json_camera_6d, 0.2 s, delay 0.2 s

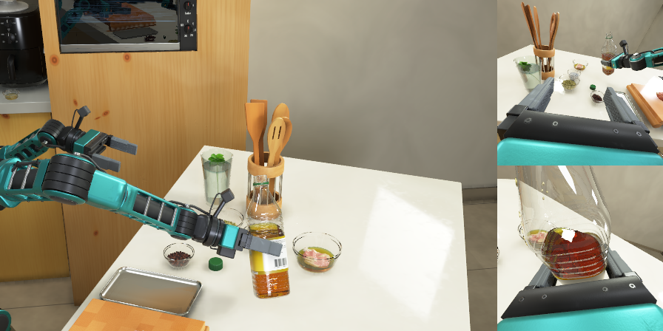R 48 186 1458, 93 28 24, 26 -3 -97, 77. L -325 -22 1684, 94 30 -14, -26 43 -86, 94. Camera 1877, 3 -89 -46
{"right": {"position": [0.048, 0.186, 1.458], "rotation": [0.267, -0.958, 0.103, 0.258, -0.032, -0.966], "gripper": 0.077}, "left": {"position": [-0.325, -0.022, 1.684], "rotation": [0.199, -0.850, -0.488, -0.262, 0.434, -0.862], "gripper": 0.094}}

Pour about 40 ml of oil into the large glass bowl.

{"right": {"position": [0.004, 0.178, 1.460], "rotation": [0.171, -0.984, 0.052, 0.485, 0.038, -0.874], "gripper": 0.067}, "left": {"position": [-0.326, -0.022, 1.684], "rotation": [0.199, -0.850, -0.488, -0.261, 0.434, -0.862], "gripper": 0.094}}
